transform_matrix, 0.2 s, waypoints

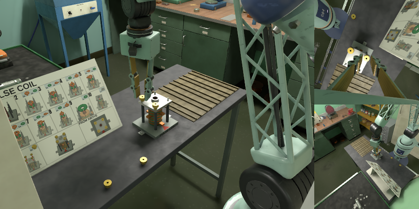R 577 -215 156, 0 0 -100, 99 12 0, 34. Base. Camera 57 509 693, 44 -71 -55, -85 -53 0
matrix: -0.124 0.992 -0.003 0.577 0.992 0.124 -0.002 -0.215 -0.002 -0.003 -1.000 0.156; gripper: 0.034
base: 0.000 0.000 0.000

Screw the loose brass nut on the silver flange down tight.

matrix: -0.123 0.992 -0.003 0.577 0.992 0.123 -0.002 -0.216 -0.002 -0.003 -1.000 0.156; gripper: 0.020
